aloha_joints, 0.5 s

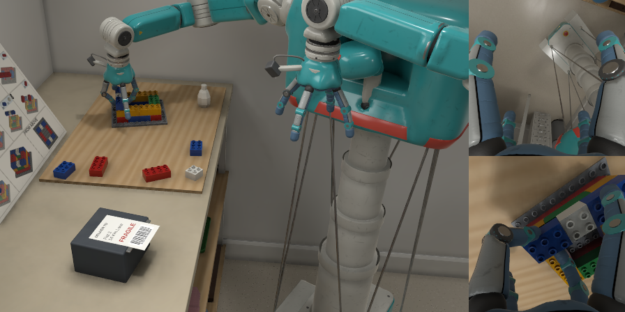R joints -31 68 27 98 -115 92 22, 197 -678 875, -9 -13 -99, -85 53 1, 25, tips 0 -18 121, 76 0 122, 0 21 122, -81 0 120. L joints 98 26 -66 100 -80 96 5, 354 -6 1090, 0 0 -100, 0 -100 0, 126, tips 0 73 123, 73 0 123, 0 -73 123, -73 0 123. Torso joints 475. Base. Camera 1184 359 1541, -72 -47 -51, -56 83 4
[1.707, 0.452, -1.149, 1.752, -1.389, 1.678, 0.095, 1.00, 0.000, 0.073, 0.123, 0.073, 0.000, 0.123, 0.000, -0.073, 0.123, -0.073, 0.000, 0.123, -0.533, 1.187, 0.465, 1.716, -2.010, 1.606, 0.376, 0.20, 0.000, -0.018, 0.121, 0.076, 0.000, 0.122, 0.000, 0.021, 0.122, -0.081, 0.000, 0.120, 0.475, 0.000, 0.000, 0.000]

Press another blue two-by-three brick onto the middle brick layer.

[1.709, 0.446, -1.150, 1.741, -1.388, 1.680, 0.091, 1.00, 0.000, 0.073, 0.123, 0.073, 0.000, 0.123, 0.000, -0.073, 0.123, -0.073, 0.000, 0.123, -0.517, 1.177, 0.432, 1.694, -2.022, 1.580, 0.367, 0.08, 0.000, 0.001, 0.109, 0.076, 0.000, 0.121, 0.000, -0.011, 0.102, -0.083, 0.000, 0.118, 0.474, 0.000, 0.000, 0.000]
